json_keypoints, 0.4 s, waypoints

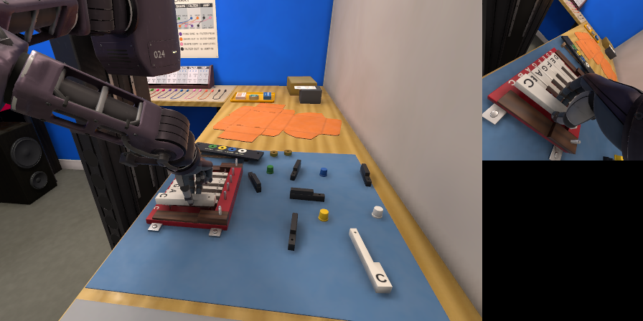R 305 -212 56, 3 0 -100, -27 96 -1, 18, tips 13 24 104, 20 55 105, 5 54 105, -8 35 47, -18 35 43. Base. Camera 588 -589 374, -36 81 -46, 92 40 -2
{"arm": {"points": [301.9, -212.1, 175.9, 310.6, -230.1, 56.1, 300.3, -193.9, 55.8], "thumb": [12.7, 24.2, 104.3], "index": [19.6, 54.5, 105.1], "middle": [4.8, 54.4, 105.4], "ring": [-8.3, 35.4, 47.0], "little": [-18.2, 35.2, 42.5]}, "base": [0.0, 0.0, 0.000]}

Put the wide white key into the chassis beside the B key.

{"arm": {"points": [300.0, -212.3, 167.7, 307.6, -222.9, 47.8, 301.3, -200.9, 47.7], "thumb": [13.6, 38.6, 99.8], "index": [18.8, 46.9, 103.1], "middle": [4.7, 47.4, 103.0], "ring": [-8.4, 35.5, 46.8], "little": [-17.6, 34.4, 43.1]}, "base": [0.2, -0.1, 0.000]}
